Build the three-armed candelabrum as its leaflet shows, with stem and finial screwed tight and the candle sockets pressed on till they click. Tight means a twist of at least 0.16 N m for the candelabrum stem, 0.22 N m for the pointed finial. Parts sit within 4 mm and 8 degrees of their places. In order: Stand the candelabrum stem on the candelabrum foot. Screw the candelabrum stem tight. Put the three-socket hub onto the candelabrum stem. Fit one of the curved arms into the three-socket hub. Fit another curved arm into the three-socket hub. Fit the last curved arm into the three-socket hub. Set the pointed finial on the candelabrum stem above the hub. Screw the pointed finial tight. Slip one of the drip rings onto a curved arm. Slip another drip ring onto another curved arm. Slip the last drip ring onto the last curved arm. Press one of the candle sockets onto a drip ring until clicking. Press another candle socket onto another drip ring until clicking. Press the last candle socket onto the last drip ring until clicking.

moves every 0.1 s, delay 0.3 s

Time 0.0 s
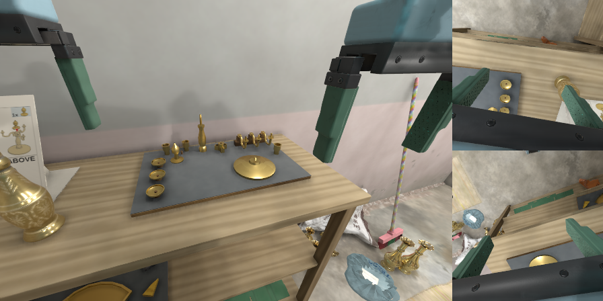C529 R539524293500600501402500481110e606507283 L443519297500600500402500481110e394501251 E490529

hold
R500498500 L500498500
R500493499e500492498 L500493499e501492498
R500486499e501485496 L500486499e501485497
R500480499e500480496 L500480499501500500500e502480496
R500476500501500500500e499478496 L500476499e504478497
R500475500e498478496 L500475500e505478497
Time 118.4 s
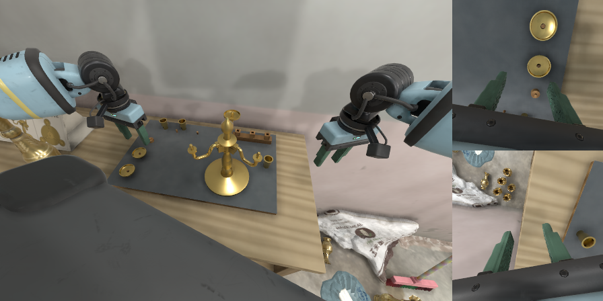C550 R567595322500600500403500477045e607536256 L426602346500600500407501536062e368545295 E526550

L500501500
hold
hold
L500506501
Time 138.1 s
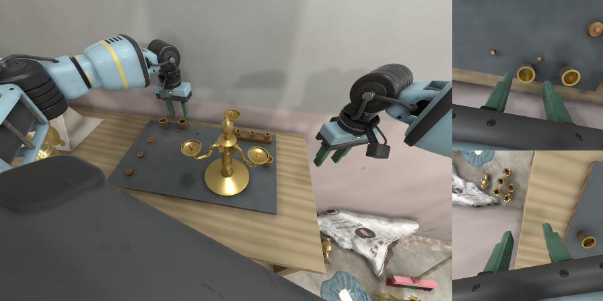C550 R567595322500600500403500477045e607536256 L453606383500600500402500522045e403546325 E526550

L500510500
L500504500
hold
hold
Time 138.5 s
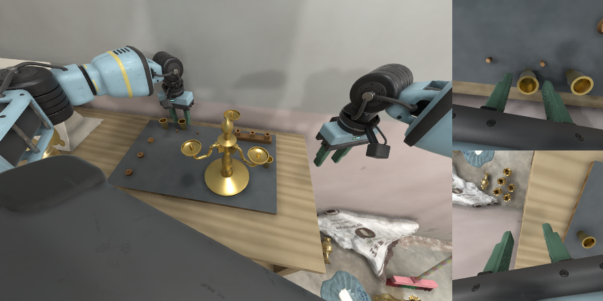C550 R567595322500600500403500477045e607536256 L454614382500600500404500527045e404549325 E526550

L500500500500500500472
hold
hold
hold
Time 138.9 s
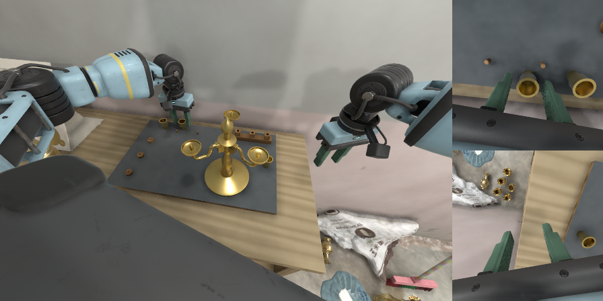C550 R567595322500600500403500477045e607536256 L454615382500600500404500527045e404549325 E526550

hold
hold
L500497500
L501493500
L502484499
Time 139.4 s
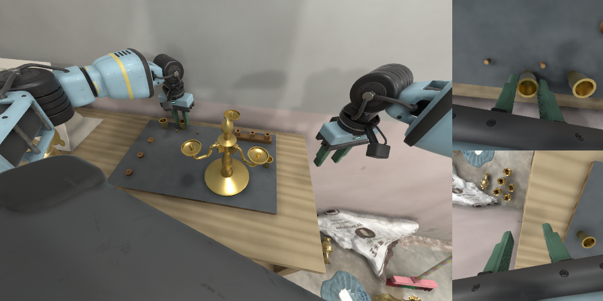C550 R567595322500600500403500477045e607536256 L454615382500600500404500527029e404549325 E526550

L505475497
L511466493
L517460488
L523457485
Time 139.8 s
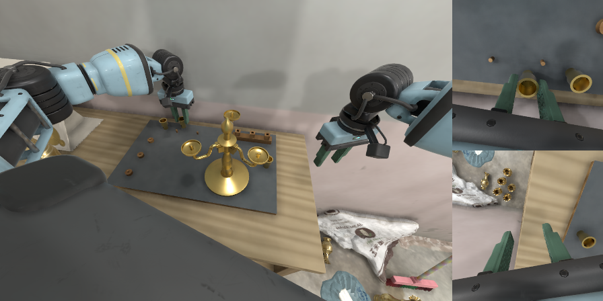C550 R567595322500600500403500477045e607536256 L454610382500600500404500527029e403548325 E526550

L527457482498501501500e510480503
L529458481
L530460480
L531462479499500500500
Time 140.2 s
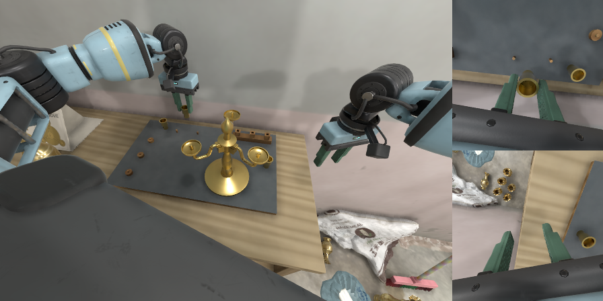C550 R567595322500600500403500477045e607536256 L463593377500600500404500527029e404542325 E526550

L532463477498500500500
L534465476
L536468476498500500500
L537473474
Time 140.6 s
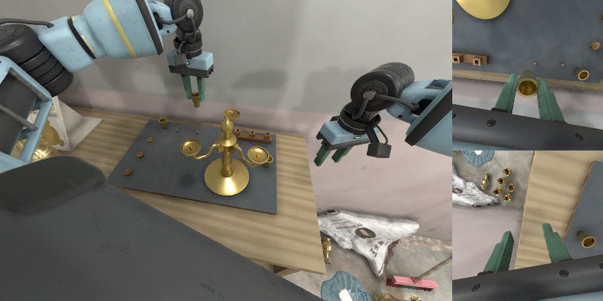C550 R567595322500600500403500477045e607535256 L476575368499600498404500528029e411534327 E526550

L537479473e527486502
L533491475499500500500e523489501
L528503479
L517509486
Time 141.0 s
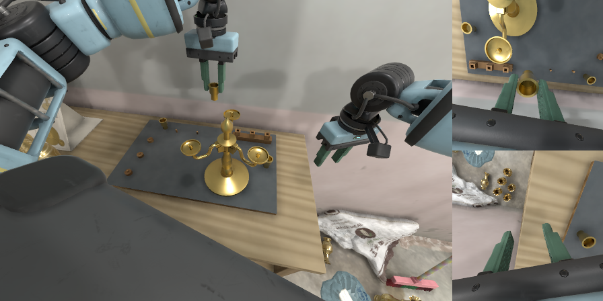C550 R567595322500600500403500477045e607536256 L494561355499600496404500528029e425526329 E526550

L508508494
L502505498
L500502499499500500500
L500500500
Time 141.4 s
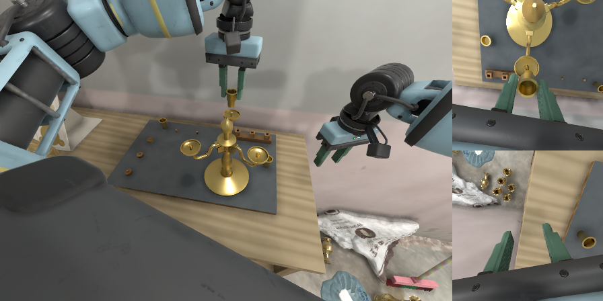C550 R567595322500600500403500477045e607536256 L502563349499600495404500527029e430525330 E526550

hold
hold
L500503500
L500506500
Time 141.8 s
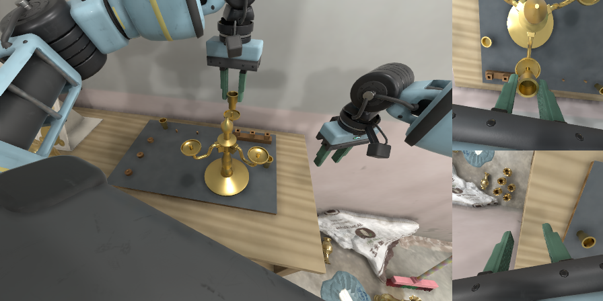C550 R567595322500600500403500477045e607536256 L502564349499600494404501527029e431526330 E526550

L500508500
L500508500
L500509500
L500508500
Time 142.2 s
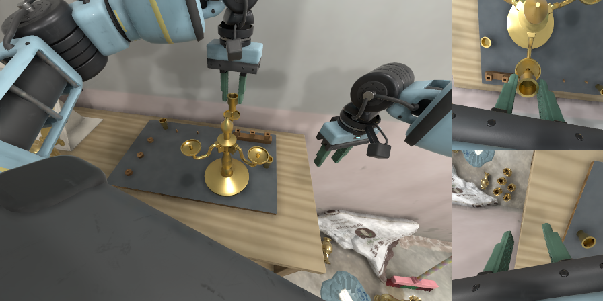C550 R567595322500600500403500477045e607536256 L502566349499600494404501527029e431527330 E526550

L500509500
L499511500499500500500
L499512500498500500500
L500513500497500501500
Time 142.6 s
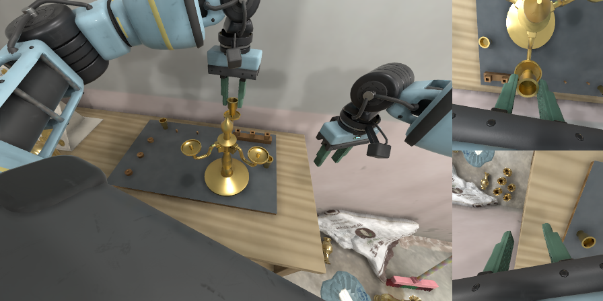C550 R567595322500600500403500477045e607536256 L502569349499600495404501527029e430528330 E526550

L500513499
L500511500
hold
hold
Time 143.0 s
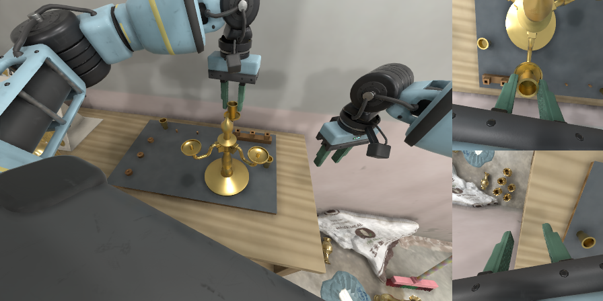C550 R567595322500600500403500477045e607536256 L502572349499600493404501527029e430530331 E526550

hold
L499507499
L499504498501500500500
L500501498
L500499499501500500513
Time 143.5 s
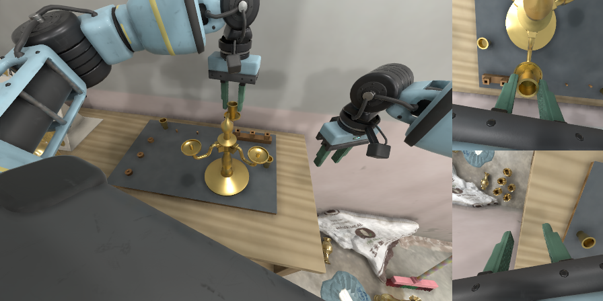C550 R567595322500600500403500477045e607536256 L502572349499600493404501527029e430530331 E526550

L500499499
hold
hold
L500499501
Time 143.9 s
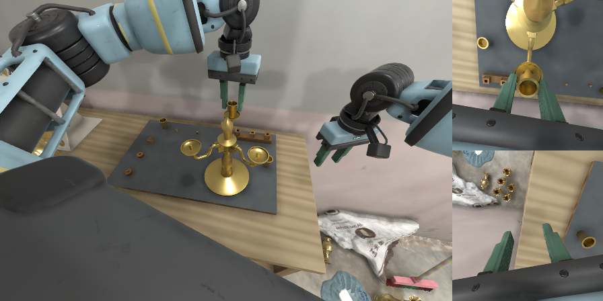C550 R567595322500600500403500477045e607536256 L502571349499600494404501527039e430530331 E526550

L500494501
L499487503
L492480507499500501500
L482477512498500501500
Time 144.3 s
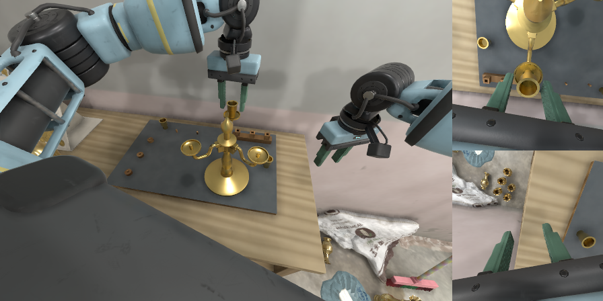C550 R567595322500600500403500477045e607536256 L502571349499600494404501527042e430530331 E526550

L469485519
L459498524500500500503
L454510525e467505495
L453517525501500500500
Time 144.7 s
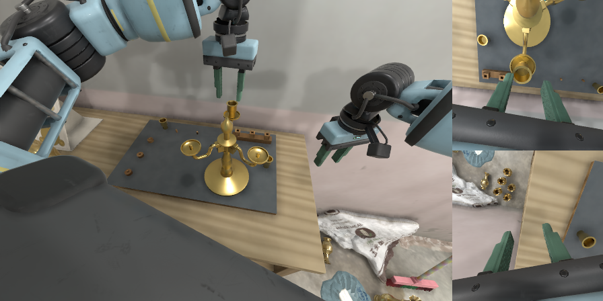C550 R567595322500600500403500477045e607536256 L498563352499600493404501527042e429527330 E526550

L455522524502500500500
L456527523502500500500
L457527523502500500500
L458529522502500500500
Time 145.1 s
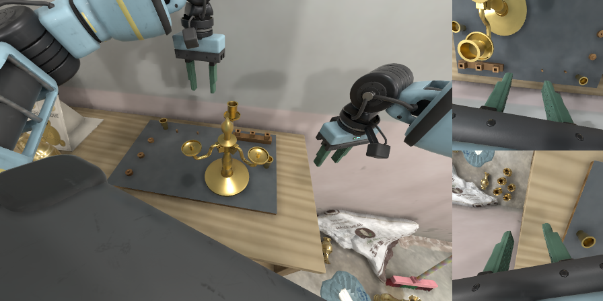C550 R567595322500600500403500477045e607536256 L479566362499600493404501527045e415529328 E526550

L459531521502499500500
L459533521502499500500
L460534520502500500500
L463536519502500500500
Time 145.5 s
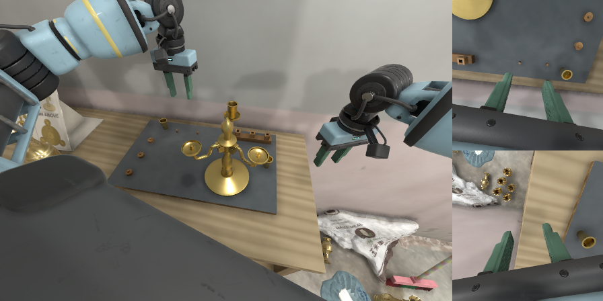C550 R567595322500600500403500477045e607536256 L461578372499600496404501527045e403536325 E526550

L468537516502500500500e488509493
L474535513502500500500
L485526508
L493517504
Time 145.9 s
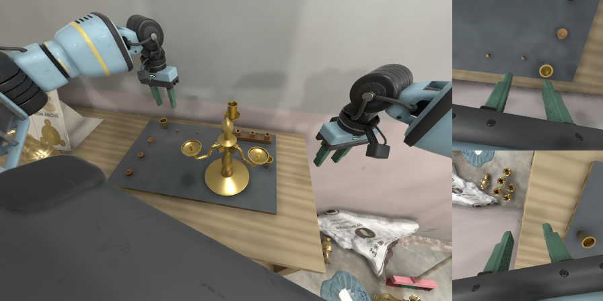C550 R567595322500600500403500477045e607536256 L441596381500600499404500527045e395543321 E526550

L498507501
hold
L500500500
hold
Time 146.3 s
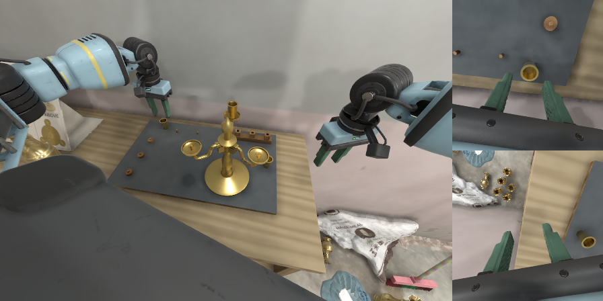C550 R567595322500600500403500477045e607536256 L435606384500600500404500527045e394545320 E526550

L500501500
L500506499
L499512498
L498518498
L499521498
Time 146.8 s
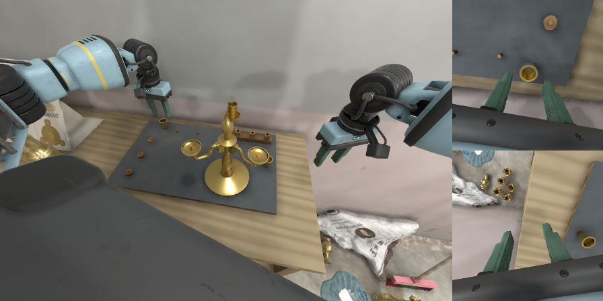C550 R567595322500600500403500477045e607536256 L435606384500600500404500527045e394545320 E526550

L499517499
L500510500
L500504500
hold
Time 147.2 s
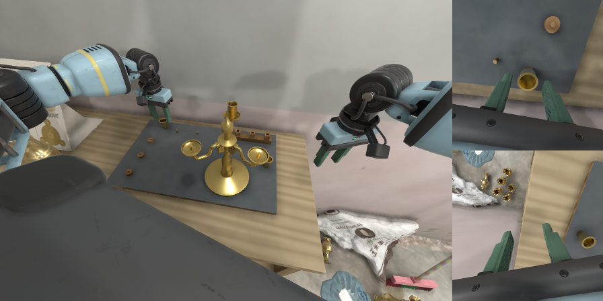C550 R567595322500600500403500477045e607536256 L435613384500600500404500527045e393548320 E526550

hold
L500500500500500500472
hold
hold
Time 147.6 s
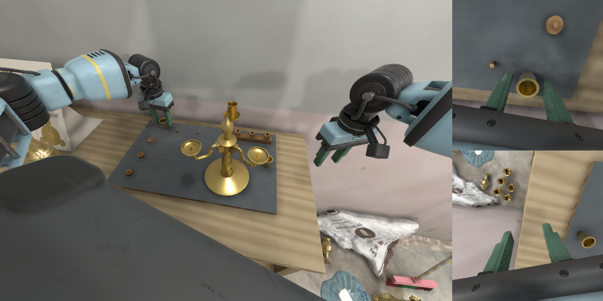C550 R567595322500600500403500477045e607536256 L435615383500600500404500527045e394549320 E526550

hold
hold
hold
L500497500
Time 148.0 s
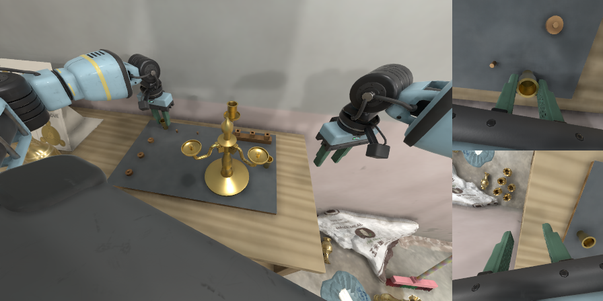C550 R567595322500600500403500477045e607536256 L435615383500600500404500527029e394549320 E526550

L500493500
L501484499
L503475497
L508466490
L514462481
L519463472
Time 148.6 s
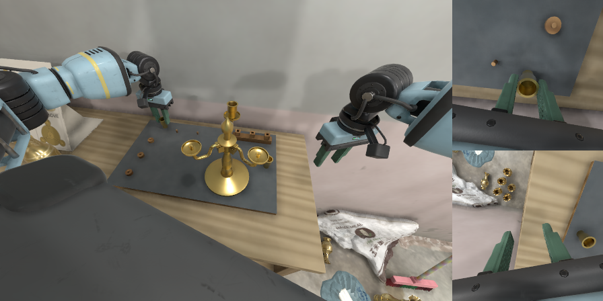C550 R567595322500600500403500477045e607536256 L435612383500600500404500527029e393548319 E526550

L522466466500500499500
L525469462e493488495
L525471461499500499500
L525472460499500499500
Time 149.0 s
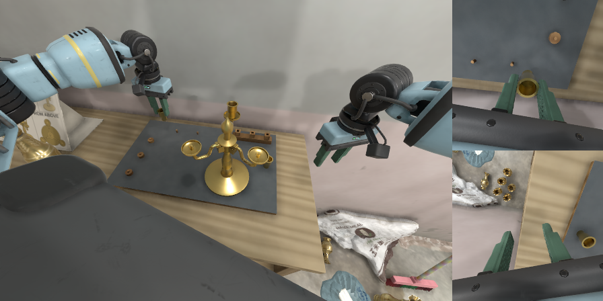C550 R567595322500600500403500477045e607536256 L440597376500600501404499527029e390543317 E526550

L525472460500500498500
L525474459
L526474458
L526475458499500499500
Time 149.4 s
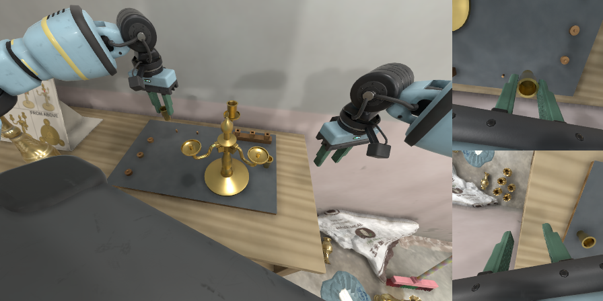C550 R567595322500600500403500477045e607536256 L452582357501600501404501527029e387538315 E526550

L526476458500500498500e510485505
L526478457
L526480457
L524487461499500499500
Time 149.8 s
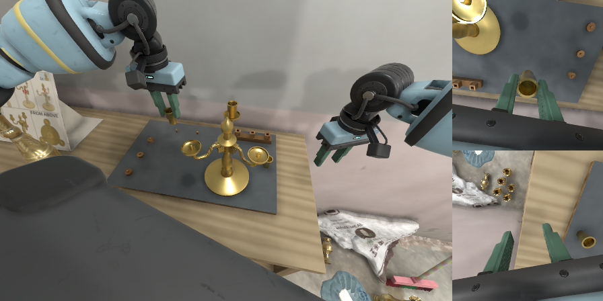C550 R567595322500600500403500477045e607536256 L462572341503600502404502526029e390535317 E526550

L521494467
L515500477
L508503488
hold
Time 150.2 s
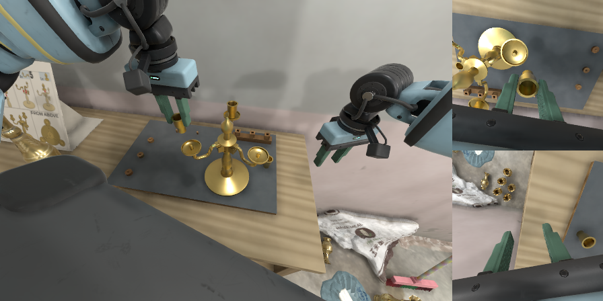C550 R567595322500600500403500477045e607536256 L473564324504600503404503526029e396529320 E526550

hold
hold
hold
L501503500
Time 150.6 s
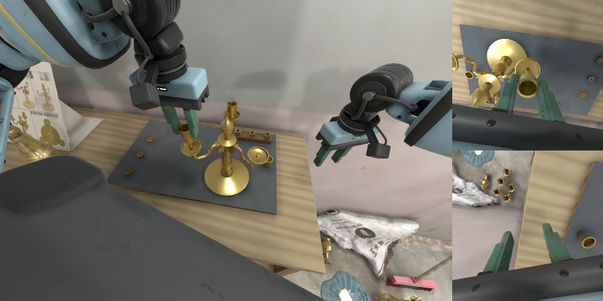C550 R567595322500600500403500477045e607536256 L477565317505600502404504526029e400528322 E526550

L501506500
L500508500
L500509501
L500509500e498502500
L500508500e498500499
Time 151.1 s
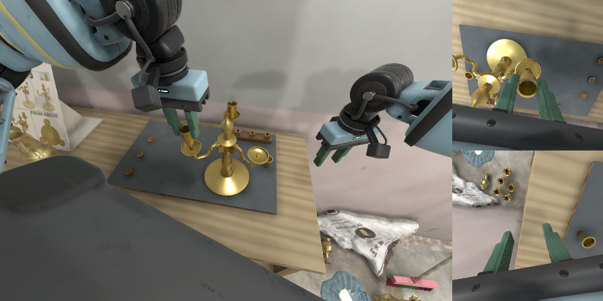C550 R567595322500600500403500477045e607536256 L477566317505600502404504526029e400529322 E526550

L501508500500500499500
L501510500500500498500
L500511500501500498500
L500512500
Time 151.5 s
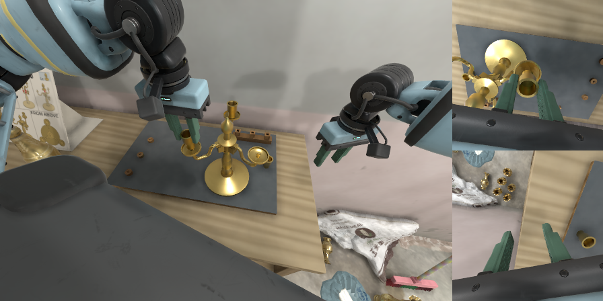C550 R567595322500600500403500477045e607536256 L477569317505600502404504526029e399529322 E526550

L500512501500500499500
L500510501
L501510501
hold
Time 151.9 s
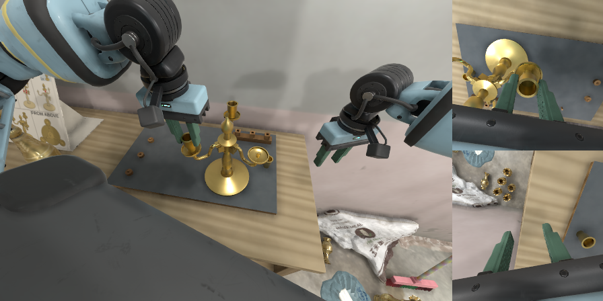C550 R567595322500600500403500477045e607536257 L477572318507600504404506527029e398531321 E526550

hold
R494500505 L502506501499500501500
R484501509 L502502501
R470502515 L502500501499500502500
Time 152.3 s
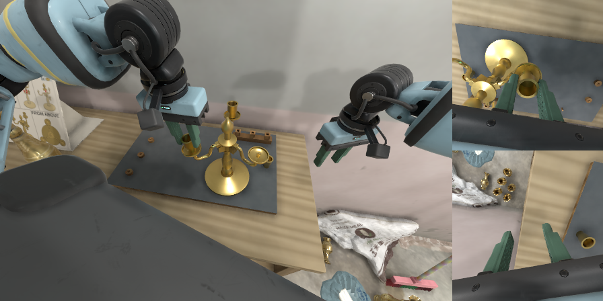C550 R567595322500600500403500477045e607536257 L477573318508600504404507527029e398531321 E526550

R459502520 L501498501499500502514
R453505523
R452509523 L500499500
R456515520
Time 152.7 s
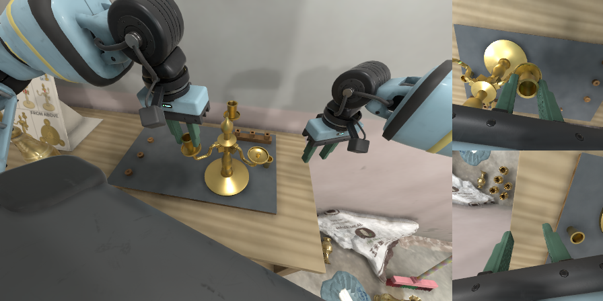C550 R555596328500600500403500477045e598537264 L477572317505600502404504527037e399531322 E526550

R464519517501500500500
R478518511 L501500500
R490513505
R498507501
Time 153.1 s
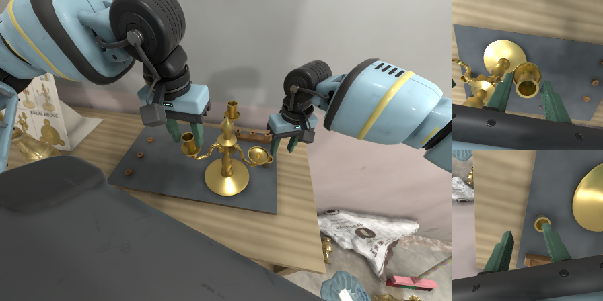C550 R538600336500600499403500477045e584540272 L477572317505600502404504527042e399530322 E526550

L500499500
L499494500
L497487501500500499500
L491479509
